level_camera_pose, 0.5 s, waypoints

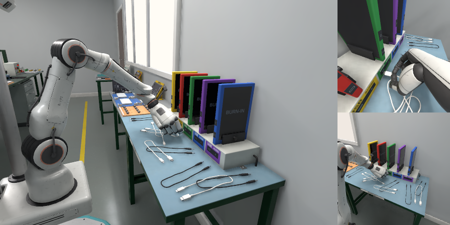R 61 422 967, 45 85 28, 46 6 -89, 0, tips 23 59 155, 26 78 157, 10 64 89, -14 61 80, -32 60 72. Base. Camera 452, 1 30 95, 100 -2 0
R515605492545585528546506411000t500500500i500500500m500500500r500500500l500500500 B500500500

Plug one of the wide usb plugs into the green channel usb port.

R515605492544580541536525410000t502505497i501494497m500500499l501500499
